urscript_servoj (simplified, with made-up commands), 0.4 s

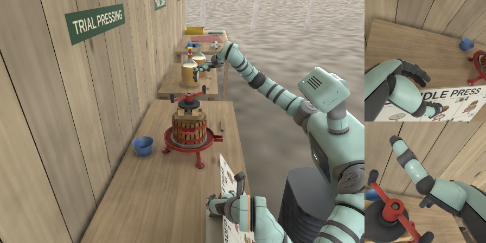R joints 115 71 -46 84 106 -127 112, 650 -302 416, 26 11 -96, 81 -57 15, 23, tips 101 29 35, 17 58 105, 4 70 105. L joints 57 53 20 96 140 -133 119, 555 287 260, -22 -88 -43, -87 -2 49, 42, tips 13 -12 105, 20 -67 105, 6 -66 105. Torso joints 98. Base. Camera 614 827 816, 10 -87 -48, -99 -10 -2
right: servoj([2.0071, 1.2425, -0.7953, 1.4717, 1.8473, -2.2193, 1.9595])
right: rq_move(183)
right: set_thumb([0.101, 0.029, 0.035])
right: set_index([0.017, 0.058, 0.105])
right: set_middle([0.004, 0.070, 0.105])
left: servoj([1.0024, 0.9290, 0.3444, 1.6689, 2.4387, -2.3243, 2.0716])
left: rq_move(122)
left: set_thumb([0.013, -0.012, 0.105])
left: set_index([0.020, -0.067, 0.105])
left: set_middle([0.006, -0.066, 0.105])
set_torso([0.098])
set_base([0.000, 0.000, 0.0000])

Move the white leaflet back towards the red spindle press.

left: servoj([0.9536, 0.9079, 0.3560, 1.7222, 2.4204, -2.3046, 2.0640])
left: rq_move(165)
left: set_thumb([0.013, -0.018, 0.105])
left: set_index([0.020, -0.058, 0.106])
left: set_middle([0.006, -0.058, 0.105])
set_base([0.000, 0.000, -0.0002])
